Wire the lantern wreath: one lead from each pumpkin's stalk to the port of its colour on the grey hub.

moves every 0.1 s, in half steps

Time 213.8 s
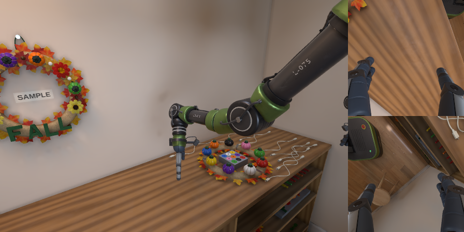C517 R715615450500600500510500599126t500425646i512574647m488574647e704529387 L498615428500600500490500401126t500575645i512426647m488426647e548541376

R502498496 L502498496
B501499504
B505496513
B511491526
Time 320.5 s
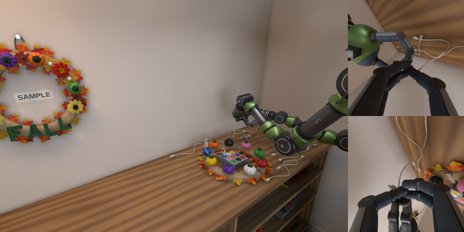C517 R620616562418550527515565425000t500496628i512502629m488503629e730615475 L617608558552556564422561510000t500506643i512501645m488500646e632603449

Rt500508494i500494497m500494496
Rt500508494m500494496
hold
hold
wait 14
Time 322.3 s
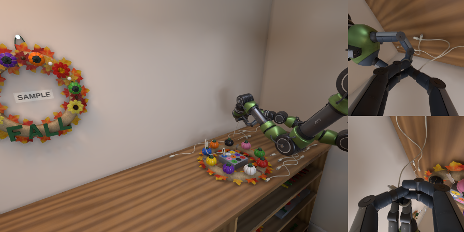C517 R620616562418550527515565425000t500497628i512501629m488502629e730615475 L617608558552556564422561511000t500506643i512501645m488500646e632603449

hold
hold
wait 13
R529480488t500507495m500494497 L484480476
R552466480t500500498i500502500m500501499 L469464459
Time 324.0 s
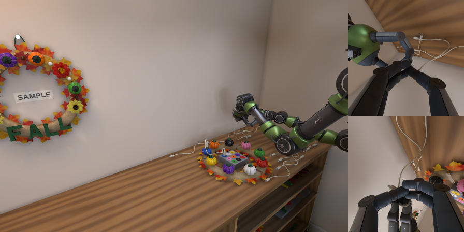C517 R620616562418550527515565425000t500497628i512501629m488502629e731615475 L617608558552556564422561511000t500506643i512501645m488500646e632603449

R553466481t500490501i500512502m500511501 L467464458
Rt500484502i500517502m500516502
Ri500515502m500514502 L493488486
R505498498
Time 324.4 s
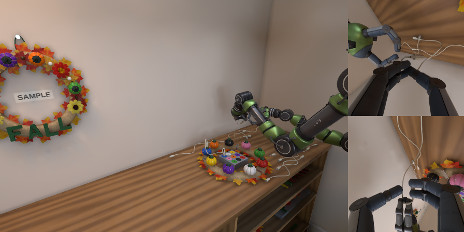C517 R627611559418550527515565425015t500483629i512515630m488515631e734616472 L612603552552556564422561510000t500506643i512500645m488500646e630603447

Rm500504500
hold
R502498496
hold
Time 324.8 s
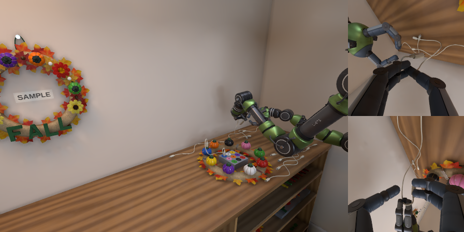C517 R627612559418550527515565425022t500480630i512519631m488519631e735616472 L612603552552556564422561510000t500506643i512500645m488500646e630603447

hold
L501498498
hold
hold
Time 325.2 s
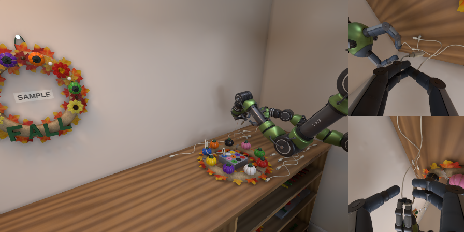C517 R627612559418550527515565425022t500480630i512519631m488519631e735616472 L612603552552556564422561510000t500506643i512500645m488500646e630603447

hold
L502498496
hold
R503498499
